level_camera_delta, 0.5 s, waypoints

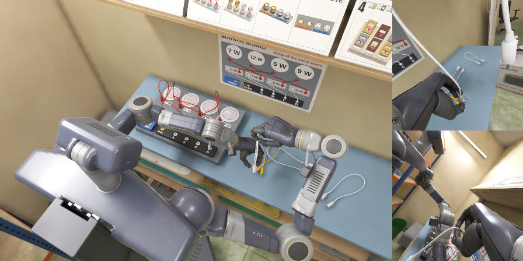R 112 847 511, -57 76 31, -67 -65 36, 0, tips 18 39 106, 19 51 108, 6 45 63, -11 43 56, -22 42 51. L 120 1078 539, 17 92 -34, -94 5 -33, 17, tips 15 -31 124, 24 -62 125, 6 -63 125, -10 -40 66, -21 -39 60. Base. Camera 1202, -8 83 55, 100 9 0

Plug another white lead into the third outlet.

R500500500500500500501t501507496i502493495m500500500r500500500l500500500 L500500500500500499487t500496500i500506500m500508500r500500500l500500500 B500500500
